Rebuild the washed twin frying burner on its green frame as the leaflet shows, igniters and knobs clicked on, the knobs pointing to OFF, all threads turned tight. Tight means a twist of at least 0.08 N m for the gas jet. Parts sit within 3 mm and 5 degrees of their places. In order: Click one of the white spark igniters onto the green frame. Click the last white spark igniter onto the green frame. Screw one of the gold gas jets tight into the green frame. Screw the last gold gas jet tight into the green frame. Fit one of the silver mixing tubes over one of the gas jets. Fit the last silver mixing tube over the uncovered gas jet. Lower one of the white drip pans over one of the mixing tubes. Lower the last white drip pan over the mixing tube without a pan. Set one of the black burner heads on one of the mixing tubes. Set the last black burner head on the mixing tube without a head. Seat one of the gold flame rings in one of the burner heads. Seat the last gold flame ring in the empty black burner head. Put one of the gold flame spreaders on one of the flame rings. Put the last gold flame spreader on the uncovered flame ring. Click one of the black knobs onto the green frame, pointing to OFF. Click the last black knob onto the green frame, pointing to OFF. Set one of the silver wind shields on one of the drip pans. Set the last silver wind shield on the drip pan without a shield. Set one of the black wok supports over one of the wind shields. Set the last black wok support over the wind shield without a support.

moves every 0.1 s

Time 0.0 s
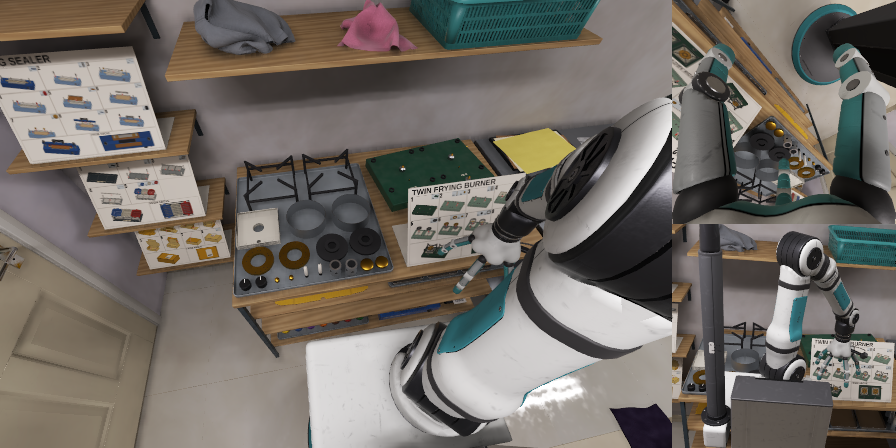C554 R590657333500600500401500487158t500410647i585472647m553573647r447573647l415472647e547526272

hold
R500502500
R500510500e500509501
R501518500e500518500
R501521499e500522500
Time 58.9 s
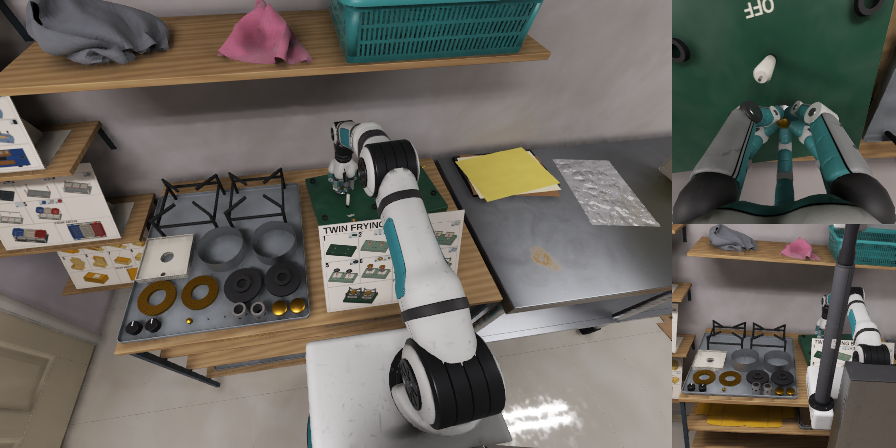C554 R508698440500600501443500582010t500487646i512496646m506511646r494512646l487496647e527590349

R502497498500552500500
R502497498500552500500
R502497498500552501500m485475478r514472477
R502497498500552501500
R502497498500552500500
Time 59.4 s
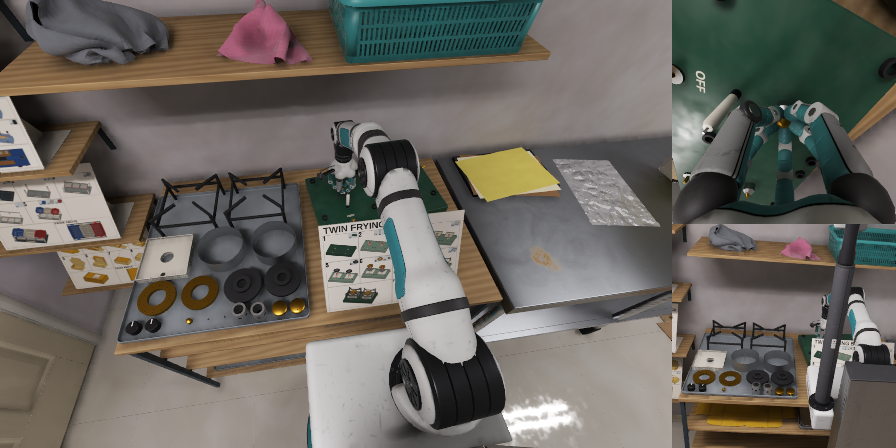C554 R508698440500600501539499592010t500487646i513496646m507511646r494512646l487496646e527591349

R502497498500552500500m484474477r513472477
R502497498500552501500
R502497498500552501500
R502497498500552500500
R502497498500552500500
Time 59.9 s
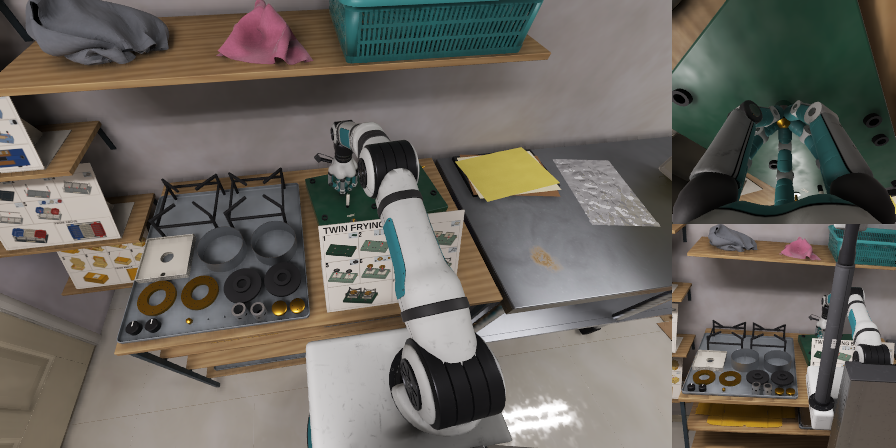C554 R509698440501600500599499516010t500486646i513496646m507510646r494511646l487496647e527591349

R501497498500552501500
R501497498500553501500t500523484i472512477r512472477l530510476
R501497498500553500500t500522485i473511479m485476479r513473478l529510478
R501497498500552500500t500511494i486506491m492487491r506486491l515505491
R501497498501552500500t500500499i500499500m500500501r501500500l501500500
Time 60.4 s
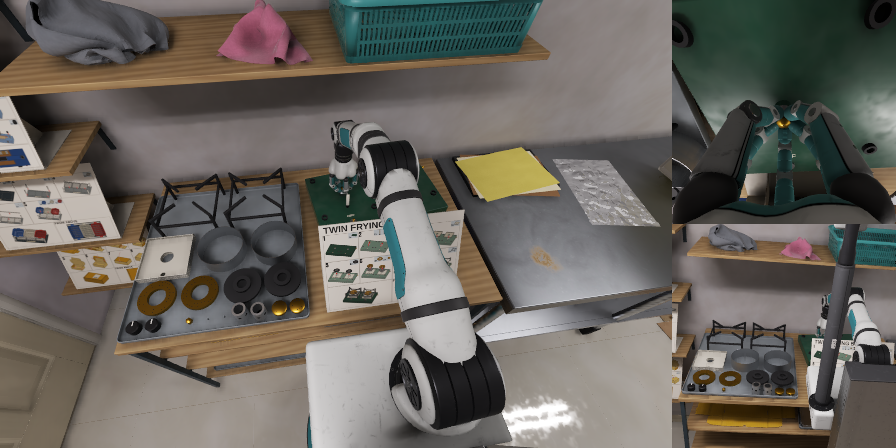C554 R508698440500600500566500425011t500486646i513496646m507510646r493512646l487496647e527591349

R501497498501542500500t500499500m500501500r500501500l499500500
R501497498500522500500i500500499m500501500r500501500
R501498499500498500500t500500499i500501499m500501499r499500499l500500499
R501499499500471500500t500500499i500501499r499501499l499500499
R501499499500455500500t500496499i504500499m503504499r497504499l495498499
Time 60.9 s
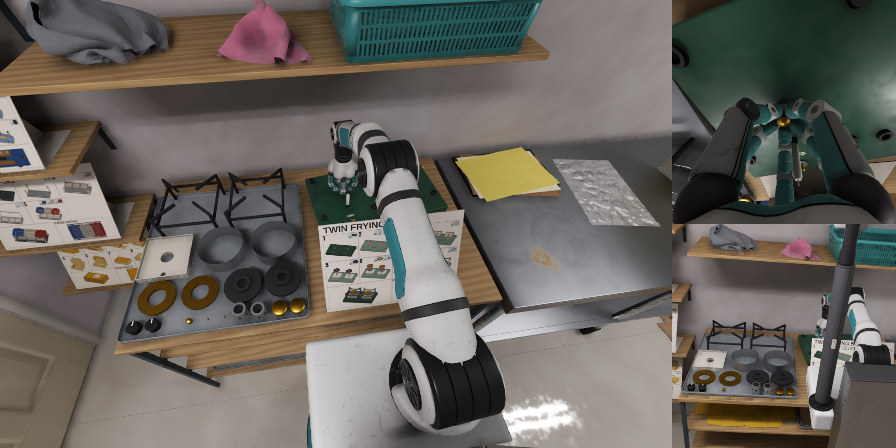C554 R508698440500600500567500425016t500483646i516495647m508513647r492513646l485495647e527591349

R501499499500450500500t500495499i505499499m504505499r496504500l494498499
R501499499500449500500t500496500m504505500r497503501l496499500
R502499499500449500500t500499501i502499501m502502501
R502499499500450500500r499500501
R501498499500450500500
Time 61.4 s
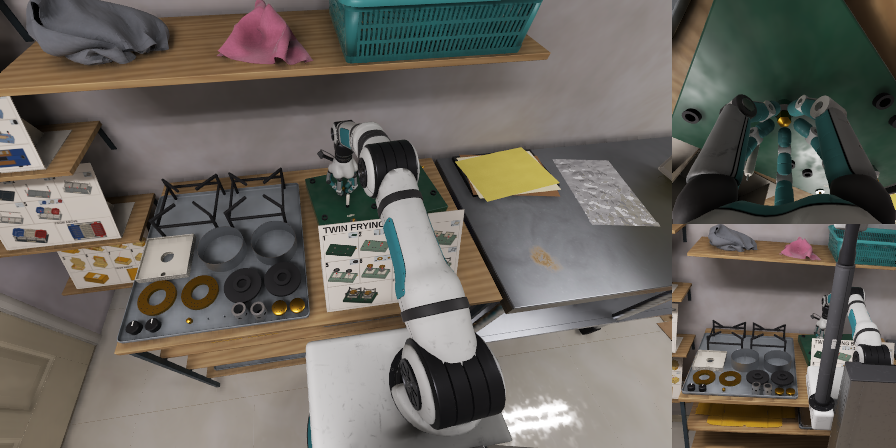C554 R508698440500600501599500513026t500479647i520494647m512517647r489517647l480494646e527591349

R501498499500449500500
R501499499500449500500
R501499499500450500500
R501499499500450500500
R501499499500449500500
